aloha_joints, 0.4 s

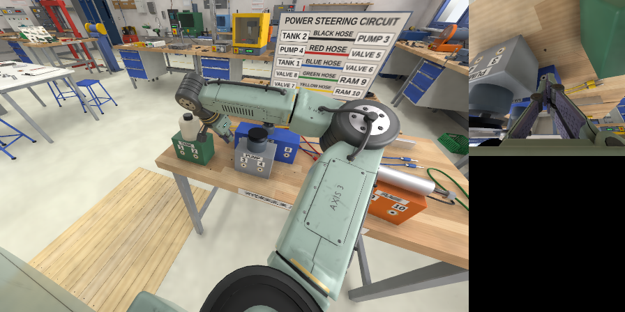R joints 21 114 -80 111 86 -102 108, 685 231 117, 50 -18 -85, 34 94 0, 0. Torso joints 587. Base. Head 22 42. Camera 233 31 473, 69 27 -67, 37 -93 0
[0.369, 1.986, -1.391, 1.933, 1.495, -1.777, 1.894, 0.00, 0.587, 0.000, 0.000, 0.000, 0.380, 0.740]

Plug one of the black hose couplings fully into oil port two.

[0.385, 1.940, -1.466, 1.940, 1.425, -1.716, 1.886, 0.00, 0.587, 0.000, 0.000, 0.000, 0.380, 0.740]
